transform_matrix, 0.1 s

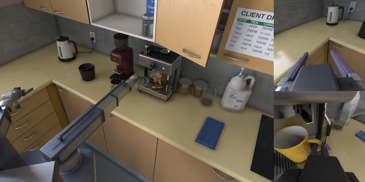R 539 -812 1032, 16 -85 -50, -98 -18 -1, 11. L 680 170 1043, 89 0 -46, 0 -100 0, 80. Camera -498 -420 1906, 75 -15 -65, -20 -98 0
right matrix: 0.086 -0.984 0.159 0.539 -0.491 -0.180 -0.852 -0.812 0.867 -0.005 -0.499 1.032; gripper: 0.011
left matrix: 0.459 -0.001 0.889 0.680 -0.003 -1.000 0.000 0.170 0.889 -0.003 -0.459 1.043; gripper: 0.080

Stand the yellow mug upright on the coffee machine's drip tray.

right matrix: 0.079 -0.984 0.162 0.540 -0.491 -0.180 -0.852 -0.812 0.868 -0.012 -0.497 1.030; gripper: 0.000
left matrix: 0.458 -0.001 0.889 0.680 -0.003 -1.000 0.000 0.171 0.889 -0.003 -0.458 1.040
